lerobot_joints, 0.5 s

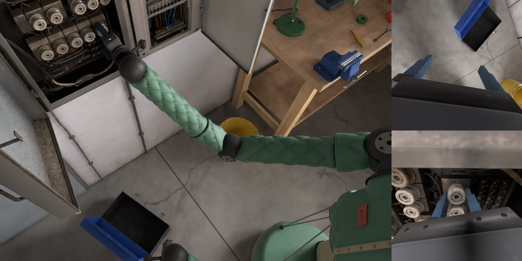R joints 60 5 7 75 -49 -53 106, 1088 -517 1309, 71 -71 0, -16 -17 -97, 40. L joints 21 12 -23 102 13 -102 25, 776 134 722, 26 0 -96, 0 -100 0, 110. Torso joints 677. Camera 672 235 2042, 4 -49 -87, -99 -14 4
{"right_j1.pos": 60.2, "right_j2.pos": 5.2, "right_j3.pos": 6.9, "right_j4.pos": 74.9, "right_j5.pos": -48.6, "right_j6.pos": -53.5, "right_j7.pos": 106.1, "right_grip.pos": 36, "left_j1.pos": 21.1, "left_j2.pos": 11.6, "left_j3.pos": -22.9, "left_j4.pos": 101.8, "left_j5.pos": 13.0, "left_j6.pos": -101.8, "left_j7.pos": 25.0, "left_grip.pos": 100, "t1.pos": 677.1}

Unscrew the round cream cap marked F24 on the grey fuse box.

{"right_j1.pos": 60.2, "right_j2.pos": 10.0, "right_j3.pos": 0.2, "right_j4.pos": 74.6, "right_j5.pos": -44.9, "right_j6.pos": -57.4, "right_j7.pos": 83.7, "right_grip.pos": 47, "left_j1.pos": 21.3, "left_j2.pos": 11.6, "left_j3.pos": -22.8, "left_j4.pos": 101.7, "left_j5.pos": 13.1, "left_j6.pos": -101.9, "left_j7.pos": 25.0, "left_grip.pos": 100, "t1.pos": 676.1}
